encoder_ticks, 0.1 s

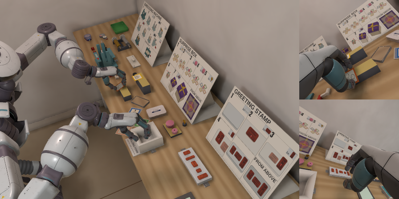R joints 142 89 -93 135 41 -79 73, 646 -460 1045, 38 -18 -91, 82 -38 42, 29, tips 20 28 153, 34 76 155, 9 77 156. L joints 129 52 -99 133 30 -80 91, 704 116 907, 34 0 -94, -94 0 -34, 38, tips 21 -29 153, 33 -87 154, 9 -87 154. Torso joints 303. Camera 441 -1375 2011, 21 74 -64, 92 -38 -12
3662,3065,989,3589,2518,1153,2877,29,20,28,153,34,76,155,9,77,156,3514,2635,918,3563,2388,1141,3078,38,21,-29,153,33,-87,154,9,-87,154,303

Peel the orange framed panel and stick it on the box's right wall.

3662,3065,989,3589,2518,1153,2877,28,20,28,153,34,77,155,10,77,156,3514,2635,918,3563,2388,1141,3078,34,21,-29,153,33,-83,154,9,-82,154,303
